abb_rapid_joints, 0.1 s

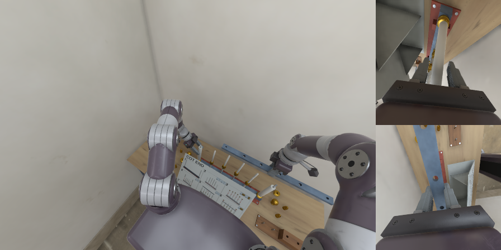R joints -4 14 28 98 0 40 -85, 434 -163 361, 0 0 -100, -100 1 0, 30. L joints 28 58 26 79 -126 -54 19, 436 225 183, 6 -71 -70, 100 8 1, 46. Torso joints 861. Base. Camera 10 41 974, 55 36 -76, 55 -84 0
T_ROB_R: MoveAbsJ [-4.1,14.4,28.1,97.7,-0.1,39.9,-85.2], vmax, fine, tool0;
T_ROB_R: g_MoveTo 29.7;
T_ROB_L: MoveAbsJ [28.5,58.1,26.0,79.0,-126.0,-53.8,18.7], vmax, fine, tool0;
T_ROB_L: g_MoveTo 46.0;
Set_torso [860.8];
Set_base [0.0,0.0,0.0];

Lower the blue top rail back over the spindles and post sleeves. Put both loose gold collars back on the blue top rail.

T_ROB_R: MoveAbsJ [-11.1,15.4,27.4,96.3,0.4,40.9,-78.8], vmax, fine, tool0;
T_ROB_R: g_MoveTo 0.0;
T_ROB_L: MoveAbsJ [31.0,56.7,24.5,79.3,-129.5,-56.0,20.7], vmax, fine, tool0;
Set_base [-0.1,-0.1,0.0];
